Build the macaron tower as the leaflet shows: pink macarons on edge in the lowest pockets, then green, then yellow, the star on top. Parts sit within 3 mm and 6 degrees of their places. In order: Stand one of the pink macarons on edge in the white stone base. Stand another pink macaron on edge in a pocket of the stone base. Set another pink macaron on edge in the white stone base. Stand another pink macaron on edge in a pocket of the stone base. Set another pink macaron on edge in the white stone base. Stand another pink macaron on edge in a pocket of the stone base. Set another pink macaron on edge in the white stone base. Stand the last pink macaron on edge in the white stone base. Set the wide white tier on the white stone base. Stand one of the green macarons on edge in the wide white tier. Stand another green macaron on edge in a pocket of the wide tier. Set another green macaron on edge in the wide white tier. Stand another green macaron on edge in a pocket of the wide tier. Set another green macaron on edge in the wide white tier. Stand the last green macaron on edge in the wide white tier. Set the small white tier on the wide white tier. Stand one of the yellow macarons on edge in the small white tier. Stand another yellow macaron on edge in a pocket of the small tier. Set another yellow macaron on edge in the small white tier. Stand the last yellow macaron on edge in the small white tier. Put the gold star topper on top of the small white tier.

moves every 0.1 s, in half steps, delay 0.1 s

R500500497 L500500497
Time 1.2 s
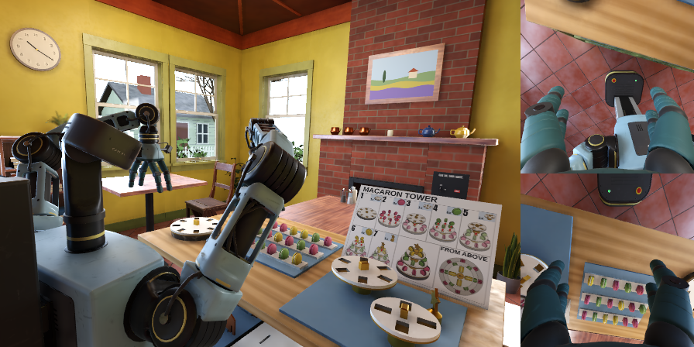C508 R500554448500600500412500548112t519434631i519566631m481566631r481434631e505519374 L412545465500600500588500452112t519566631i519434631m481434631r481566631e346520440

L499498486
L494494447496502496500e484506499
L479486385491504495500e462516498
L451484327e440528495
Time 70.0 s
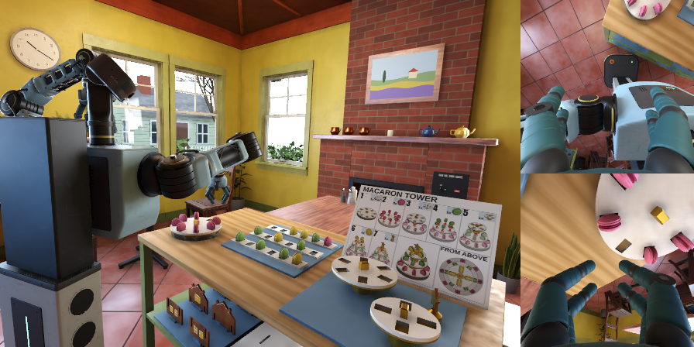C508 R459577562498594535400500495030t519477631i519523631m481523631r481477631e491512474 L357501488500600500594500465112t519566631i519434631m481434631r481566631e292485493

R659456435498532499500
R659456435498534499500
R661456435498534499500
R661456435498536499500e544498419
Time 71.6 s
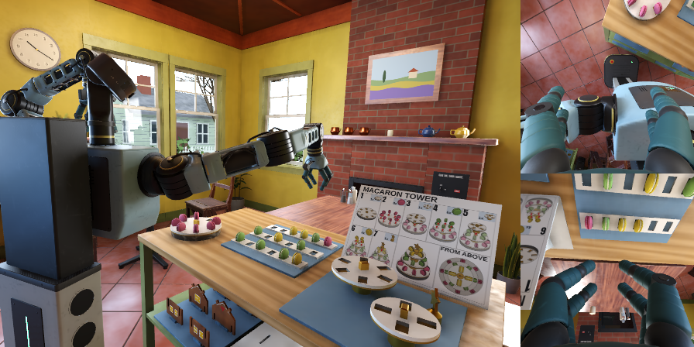C508 R565549520520594527423499563030t519477631i519523631m481523631r481477631e509511444 L358501488500600500594500465112t519566631i519434631m481434631r481566631e292485493

R566552470499510497500
R535596484500506496500
R512634493
R502652496501502498500
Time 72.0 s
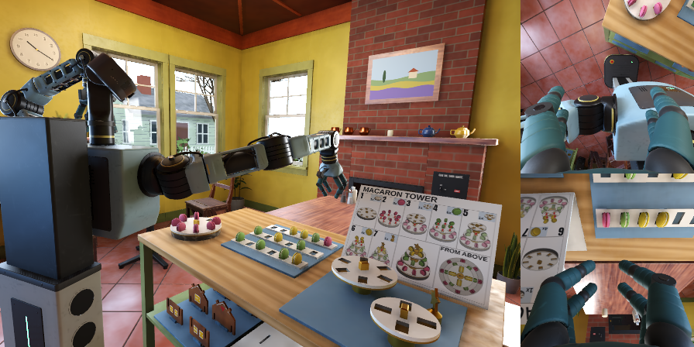C508 R573563517522594525426500567030t519477631i519523631m481523631r481477631e510517445 L358501488500600500594500465112t519566631i519434631m481434631r481566631e292485493

R499654497
R497644496
R497616496
R497582496
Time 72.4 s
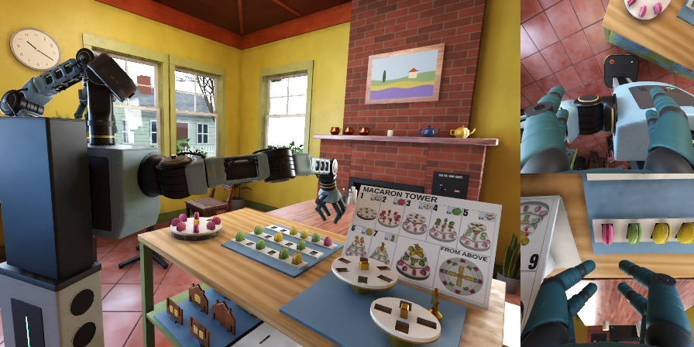C508 R574587516523594525426500567030t519477631i519523631m481523631r481477631e512525444 L358501488500600500594500465112t519566631i519434631m481434631r481566631e292485493

R496546498
hold
hold
hold
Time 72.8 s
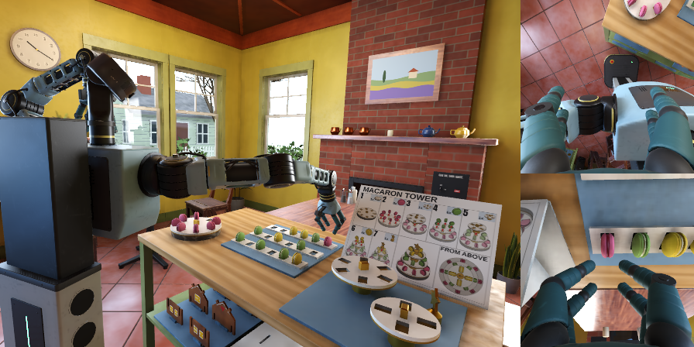C508 R573593516523594526426500567030t519477631i519523631m481523631r481477631e512528445 L358501488500600500594500465112t519566631i519434631m481434631r481566631e292485493

hold
hold
hold
R494498499
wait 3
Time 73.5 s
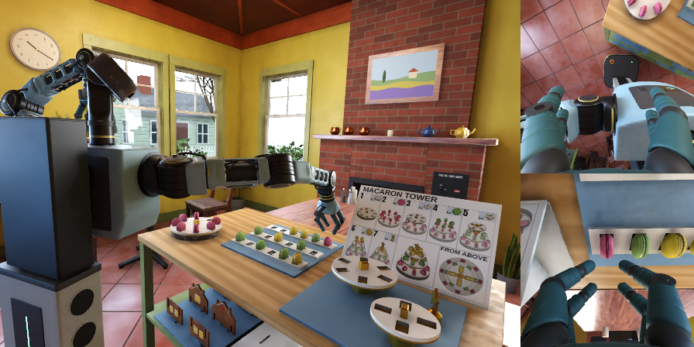C508 R573593516523594526426500567030t519477631i519523631m481523631r481477631e512528445 L358501488500600500594500465112t519566631i519434631m481434631r481566631e292485493

hold
R498518499
R498538499
R498550499
R499548497t500505500i500496500m500495500r500505500
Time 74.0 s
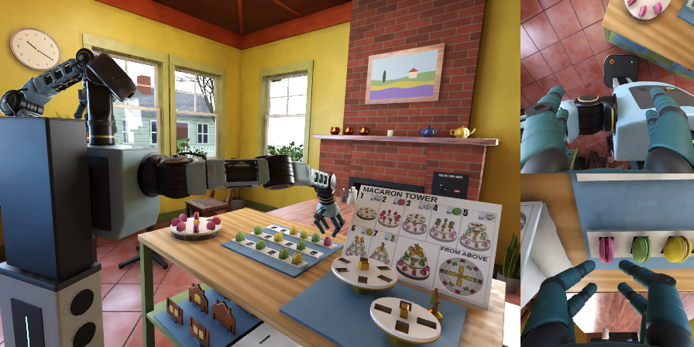C508 R573598517523594525426500567030t519477631i519523631m481523631r481477631e512530446 L358501488500600500594500465112t519566631i519434631m481434631r481566631e292485493

R499538497
R496526498t500505500m500495500
R496514498t500505500i500496500m500495500r500505500
Ri500496500
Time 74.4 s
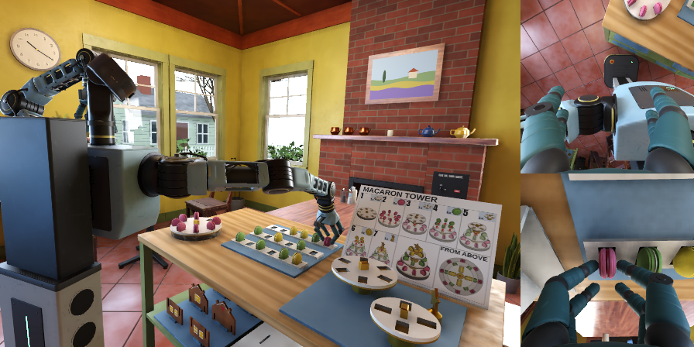C508 R573604516523594526426500567021t519482631i519519631m481518631r481482631e511532447 L358501488500600500594500465112t519566631i519434631m481434631r481566631e292485493

Rt500501500i500500501m500499500r500501500
R498496499t500503498i500495498m500495498r500504498
R498474499t500505497i500492497m500493497r500506497
R498442499t500505498e502468492 Le502500501
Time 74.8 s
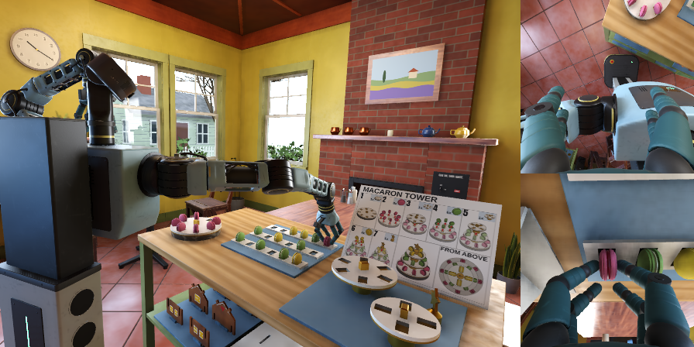C508 R573603517523594526426500567019t519483630i519518631m481513630r481486630e511532447 L358501488500600500594500465112t519566631i519434631m481434631r481566631e292485493

R496396498t500506499i500492498m500495499r500505499
R496360498t500505499m500497499
R496336498
R496328498
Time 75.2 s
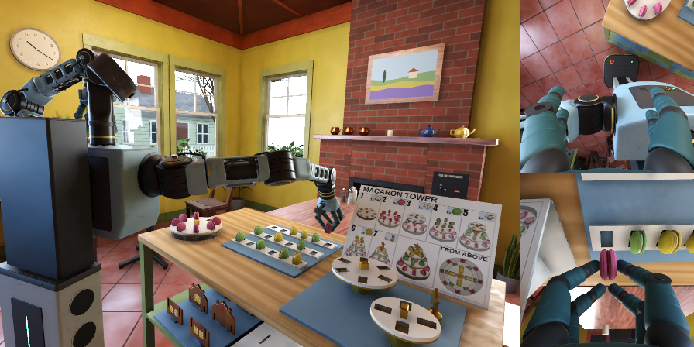C508 R573583516523594526426500567018t519484631i519518631m481509628r481491629e512523443 L358501488500600500594500465112t519566631i519434631m481434631r481566631e292485493

R498328499
R496336500
R485362504
R466394510t500504499i500493498m500501501r500499500
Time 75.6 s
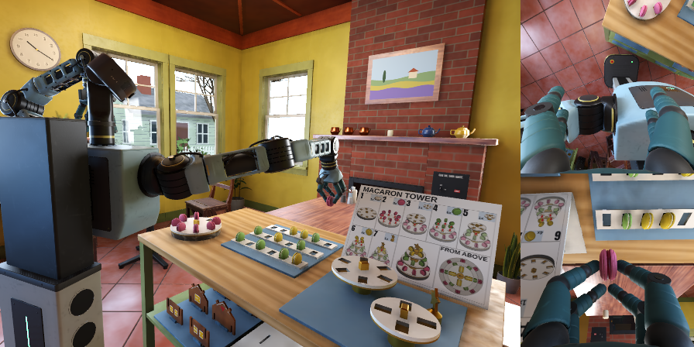C508 R573556517523594526426499567018t519484631i519518631m481508628r481491629e509514446 L358501488500600500594500465112t519566631i519434631m481434631r481566631e292485493

R430444526498498499500
R392488543
R364520555500496500500e505488471
R349536562500494500500
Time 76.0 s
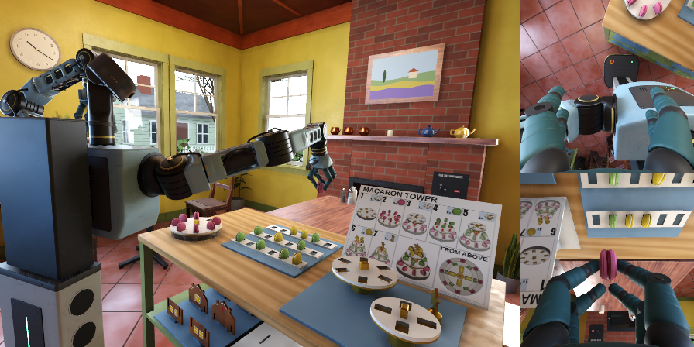C508 R558551523523594526425501566018t519484631i519518631m481509629r481490629e509511442 L358501488500600500594500465112t519566631i519434631m481434631r481566631e292485493

R342544563
R339548564499494502500t500504499
R339548564501492503500m500501500
R341548565501492503500
